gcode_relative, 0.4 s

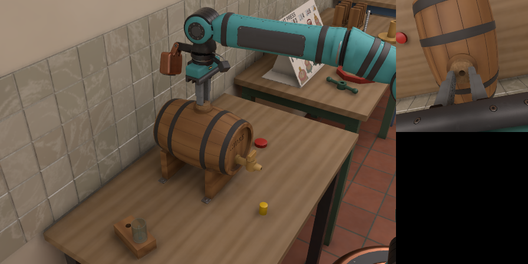R 726 165 284, 0 0 -100, -7 100 0, 24. Camera 56 1030 898, 52 -65 -56, -78 -62 -1

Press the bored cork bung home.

G91 G1 X1.7 Y0.1 Z-16.6
